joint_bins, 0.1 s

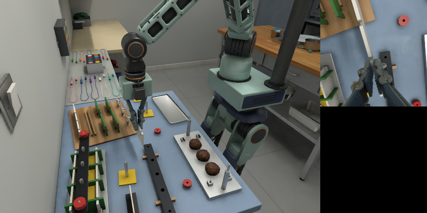R joints -42 36 -32 102 24 49 85, 506 145 123, 1 -1 -100, -100 -7 -1, 5. Torso joints 439. Base. Camera 615 760 586, -25 -81 -53, -96 30 1

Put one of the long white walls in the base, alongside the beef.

116 123 127 136 127 125 140 0 128 128 128 128
